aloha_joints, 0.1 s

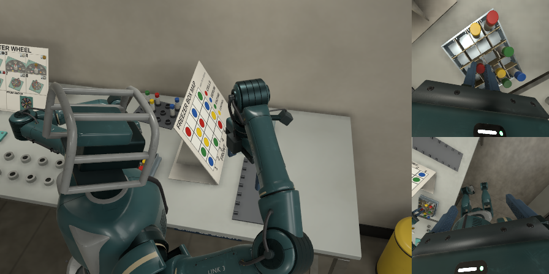R joints 134 33 -82 94 -47 115 -106, 328 -128 447, 0 0 -100, 0 -100 0, 110. L joints 97 126 -103 132 -86 85 -81, 191 431 75, 2 -21 -98, -100 -5 -1, 19. Torso joints 406. Base. Camera -34 -644 1122, 33 66 -68, 88 -47 -2
[1.695, 2.193, -1.803, 2.307, -1.506, 1.475, -1.409, 0.17, 2.347, 0.569, -1.435, 1.637, -0.814, 2.015, -1.846, 1.00, 0.406, 0.000, 0.000, 0.000]

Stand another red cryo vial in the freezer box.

[1.694, 2.193, -1.805, 2.307, -1.508, 1.472, -1.410, 0.31, 2.347, 0.569, -1.435, 1.637, -0.813, 2.016, -1.847, 1.00, 0.406, 0.000, 0.000, 0.000]
